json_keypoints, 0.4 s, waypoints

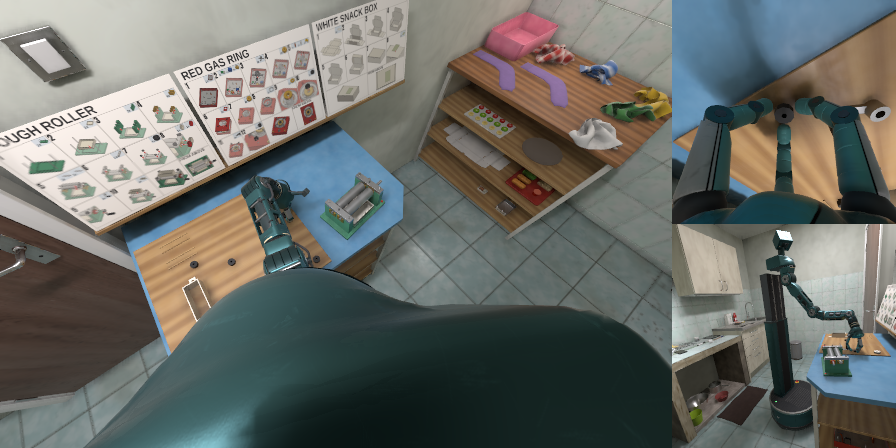R 595 0 27, 0 1 -100, -73 69 0, 32, tips 0 -24 152, 21 12 153, -21 12 153. Base. Camera 91 -22 812, 45 -16 -88, -34 -94 0
{"arm": {"points": [594.5, -0.7, 147.4, 613.5, -17.8, 27.3, 575.7, 17.9, 27.5], "thumb": [0.0, -24.3, 152.3], "index": [20.7, 12.0, 152.5], "middle": [-21.4, 12.4, 152.6]}, "base": [0.0, 0.0, 0.000]}

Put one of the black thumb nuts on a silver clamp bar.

{"arm": {"points": [594.2, -0.1, 144.7, 609.1, -12.8, 24.7, 580.2, 14.3, 24.7], "thumb": [0.0, -16.3, 152.3], "index": [13.7, 8.0, 152.5], "middle": [-14.4, 8.4, 152.6]}}
